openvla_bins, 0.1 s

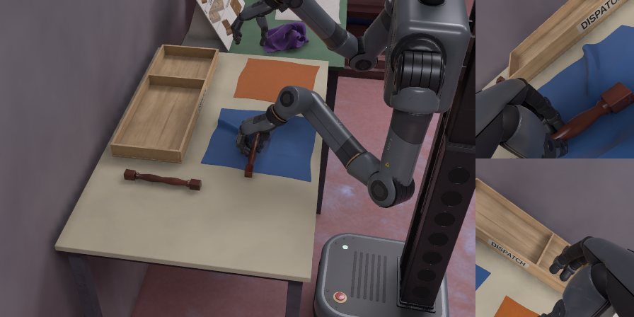R 39 -374 1866, -5 79 61, -98 -15 11, 60, tips 17 8 124, 27 85 125, 6 85 124, -16 86 121. L 45 -33 1737, -4 77 64, 99 11 -8, 11, tips 16 -31 124, 24 -58 125, 6 -59 124, -14 -61 121. Base. Camera 1120, 0 -76 -65

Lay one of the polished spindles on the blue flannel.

128 128 128 128 128 128 160 128 128 128 128 128 128 128 128 128 128 128 128 128 128 128 128 128 128 0 128 128 128 128 128 128 128 128 128 128 128 128 128 128 128
